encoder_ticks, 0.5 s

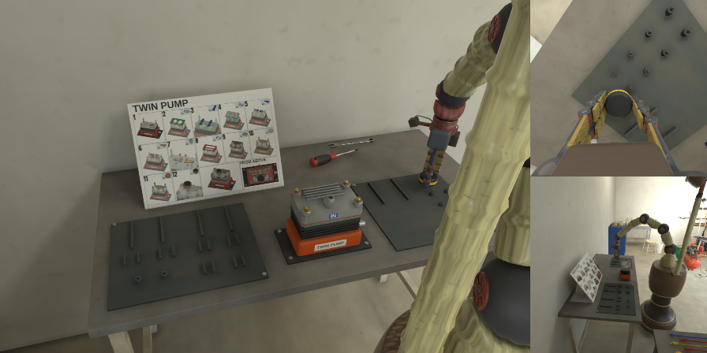R joints 20 30 28 75 0 47 108, 652 -226 849, 0 0 -100, -79 61 0, 49. Torso joints 175. Base. Camera -275 417 1582, 80 -12 -59, -15 -99 0
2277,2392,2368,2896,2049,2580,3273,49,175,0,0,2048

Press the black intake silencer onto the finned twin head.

2224,2267,2373,2993,2050,2605,3250,38,175,0,0,2048
